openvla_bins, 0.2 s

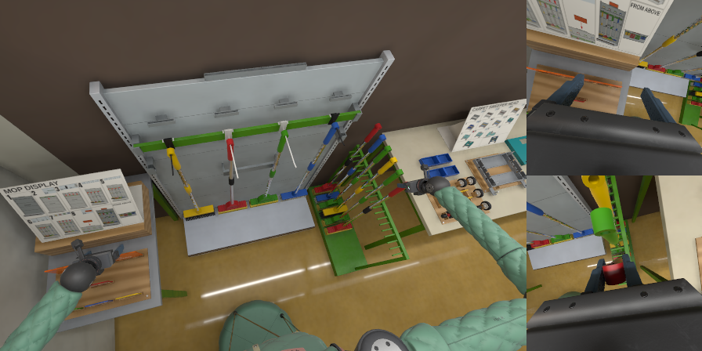R 705 47 1322, -19 0 98, 97 -18 18, 30. L -593 284 984, -20 -10 97, 97 -18 18, 102. Base. Camera 1355, 9 -41 -91

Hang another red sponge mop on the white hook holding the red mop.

128 128 128 128 128 128 0 128 128 128 128 128 128 237 128 128 128
